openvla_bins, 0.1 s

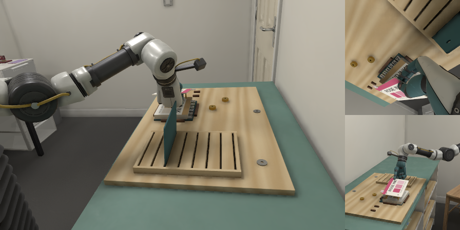R 24 -72 830, 19 -15 97, 4 99 15, 0, tips 13 40 123, 21 52 124, 5 52 125, -10 43 56, -22 41 51. Base. Camera 404, -9 -90 -43

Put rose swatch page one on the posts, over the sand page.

128 131 128 128 129 127 0 128 128 128 128 128 128 128 128 128 128 128 128 128 128 128 128 128 128
